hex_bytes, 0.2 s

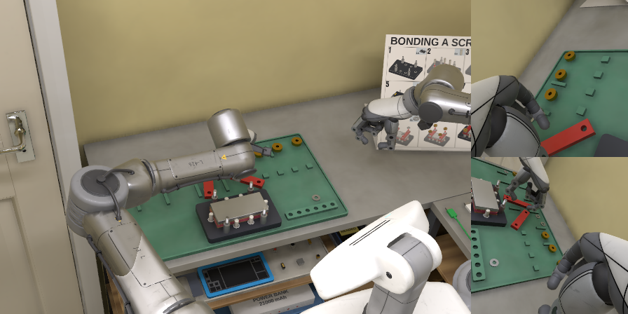R 375 1052 1151, 0 100 0, -90 0 44, 11, tips 16 31 122, 18 70 124, 7 47 80, -11 43 71. L 75 1135 1138, 1 100 -4, -25 -3 -97, 22, tips 15 -24 123, 17 -75 124, 7 -47 80, -11 -43 71. Base. Camera 2049, 3 69 72, 100 -5 0

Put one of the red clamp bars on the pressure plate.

7FD7FD801800800800E488008008008008008008008008008008008007D172D8CE83F7E091DCD58167E87D98017F280A80080080B7F47FF805800800800
